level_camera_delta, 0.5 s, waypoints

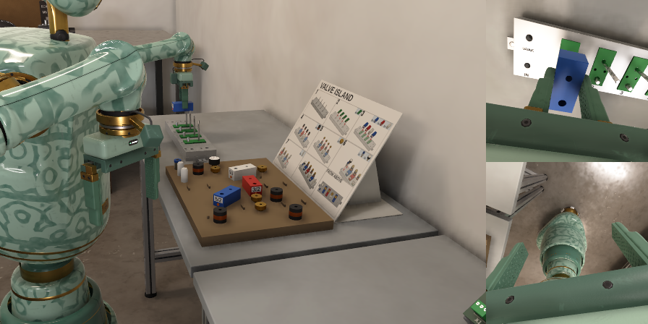R -177 338 728, 0 100 0, -55 0 -83, 110. L -203 428 1785, 1 100 0, 31 0 -95, 31. Base. Camera 520, 1 34 94, 100 -3 0

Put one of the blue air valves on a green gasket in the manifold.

R500500500500499500500 L500549500500500500490 B500500500
